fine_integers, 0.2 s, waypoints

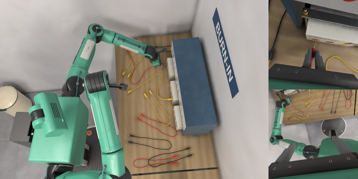R 314 147 650, -3 26 -97, 11 -96 -26, 110. L 568 609 43, 42 4 -91, 12 -99 1, 11. Base. Camera 529 -246 1611, -9 38 -92, 100 5 -8
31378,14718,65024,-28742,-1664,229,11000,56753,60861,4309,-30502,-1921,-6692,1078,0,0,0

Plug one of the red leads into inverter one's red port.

31431,14722,65013,-28742,-1662,232,11000,57670,60913,4346,-30492,-1917,-6695,0,-8,-4,1
